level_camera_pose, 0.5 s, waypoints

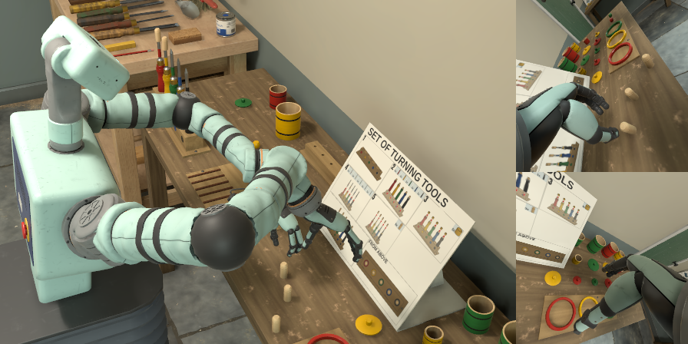R 139 881 976, 0 100 0, 97 0 -26, 81, tips 13 -10 103, 18 89 104, 3 90 105. L 58 1049 1172, -1 100 0, -76 -1 65, 32, tips 12 -17 105, 20 -62 106, 5 -62 105. Base. Camera 1146, 0 58 81, 100 0 0
R535720494500600500597500474081t500500500i500500500m500500500 L515762543499600500424499565032t500500500i500500500m500500500 B500500500

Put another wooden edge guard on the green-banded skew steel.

L515779544500600500425500567032
